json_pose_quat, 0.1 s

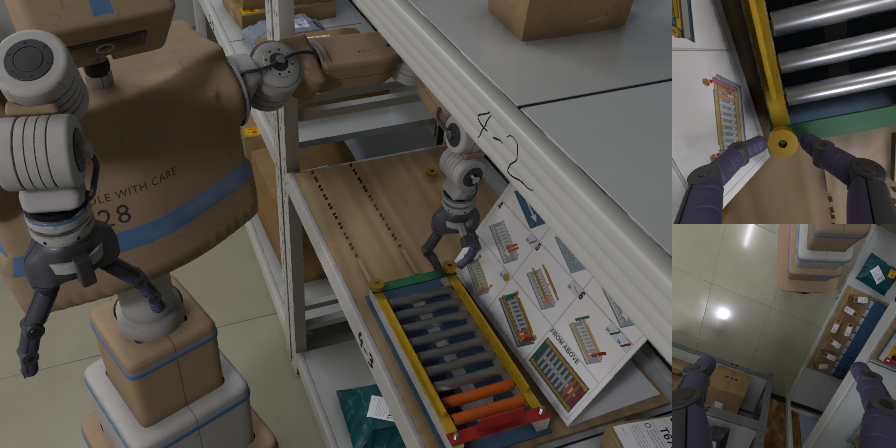R 367 -179 453, 0 0 -100, 0 100 0, 126, tips 0 -74 146, 0 74 147. L 257 531 69, 0 0 -100, -48 -87 0, 31, tips 0 24 146, 0 -24 147. Base. Camera 946 -302 1046, -60 48 -64, 62 79 0
{"right": {"position": [0.367, -0.179, 0.453], "rotation": [0.001, 0.000, -1.000, 0.001], "gripper": 0.126, "thumb": [0.000, -0.074, 0.146], "index": [0.000, 0.074, 0.147]}, "left": {"position": [0.257, 0.531, 0.069], "rotation": [0.000, 0.968, -0.250, -0.001], "gripper": 0.031, "thumb": [0.000, 0.024, 0.146], "index": [0.000, -0.024, 0.147]}, "base": [0.000, 0.000, 0.000]}

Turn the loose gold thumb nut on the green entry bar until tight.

{"right": {"position": [0.368, -0.179, 0.453]}, "left": {"position": [0.258, 0.531, 0.069], "rotation": [0.000, 0.966, -0.258, -0.002], "gripper": 0.029, "thumb": [0.000, 0.022, 0.146], "index": [0.000, -0.022, 0.147]}}
